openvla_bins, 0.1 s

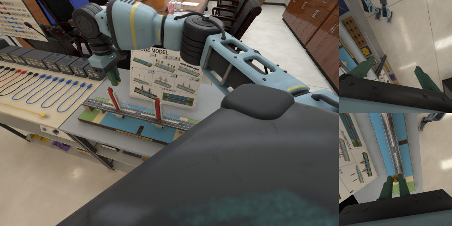R -217 -130 532, 1 63 78, -29 75 -60, 17. L -421 157 146, 0 63 78, -79 48 -39, 110. Base. Head -38 51. Camera 1393, 0 -63 -78

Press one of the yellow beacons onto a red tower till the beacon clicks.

121 129 130 128 128 128 0 128 128 128 128 128 128 255 128 128 128 128 128
